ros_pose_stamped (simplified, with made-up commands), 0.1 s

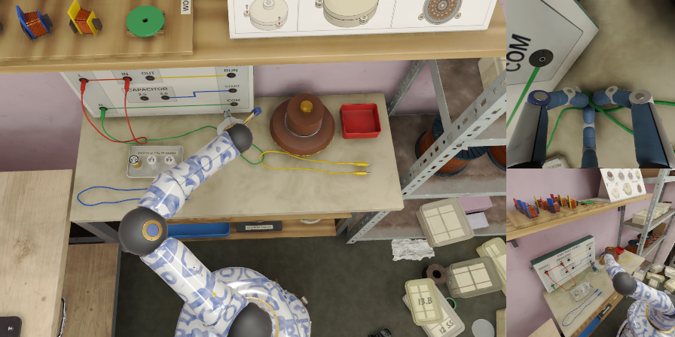R 625 -17 5, 53 6 -85, -84 -11 -53, 10, tips 0 -12 130, 12 5 132, -13 4 132. Base. Camera 55 -16 1129, 36 -4 -93, -13 -99 -1
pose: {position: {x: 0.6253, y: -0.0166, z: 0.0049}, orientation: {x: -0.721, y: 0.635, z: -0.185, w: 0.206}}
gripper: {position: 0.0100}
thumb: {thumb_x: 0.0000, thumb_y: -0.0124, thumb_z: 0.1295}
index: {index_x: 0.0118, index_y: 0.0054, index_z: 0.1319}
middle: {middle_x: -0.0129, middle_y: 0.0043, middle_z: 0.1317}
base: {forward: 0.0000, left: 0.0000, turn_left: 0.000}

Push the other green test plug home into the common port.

pose: {position: {x: 0.6254, y: -0.0169, z: 0.0013}, orientation: {x: -0.721, y: 0.636, z: -0.184, w: 0.205}}
gripper: {position: 0.0000}
thumb: {thumb_x: 0.0000, thumb_y: -0.0120, thumb_z: 0.1310}
index: {index_x: 0.0082, index_y: 0.0049, index_z: 0.1297}
middle: {middle_x: -0.0078, middle_y: 0.0046, middle_z: 0.1297}
